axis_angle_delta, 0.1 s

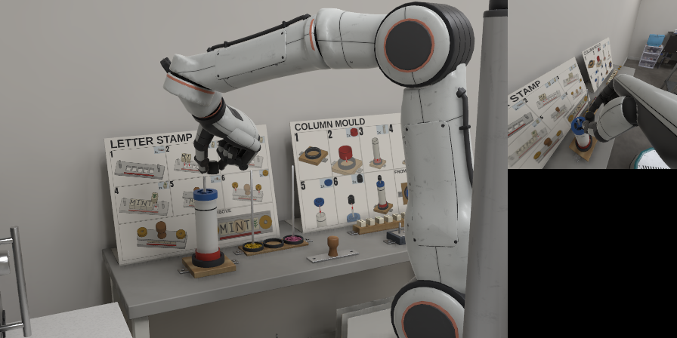R 651 -109 253, 57 -11 -82, -18 -98 0, 10, tips 22 43 176, 22 87 178, 9 62 96, -14 59 85, -30 57 77. Camera -251 672 515, 69 -69 -23, -71 -70 -2

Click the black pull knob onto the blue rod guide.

position: 1.3 -0.2 -0.3; gripper: 0.0; thumb: 0.0 0.3 -0.1; index: 0.0 -0.3 -0.1; middle: 0.0 0.0 0.0; ring: 0.0 0.0 0.0; little: 0.0 0.0 0.0
